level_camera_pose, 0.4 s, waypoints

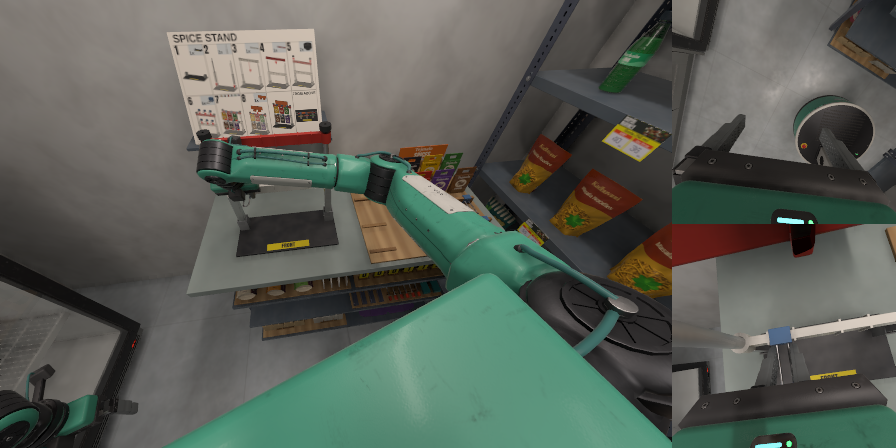R -265 451 510, -8 87 49, 99 0 15, 19. L -518 665 -7, 0 100 0, 90 0 43, 110. Base. Head -26 49. Camera 1487, 0 75 66, 100 0 0
R434613377492587549599500515019 L370666248500600500590500543110 B500500500 E500500

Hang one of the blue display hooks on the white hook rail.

R434613377492587549599500515034 E501500
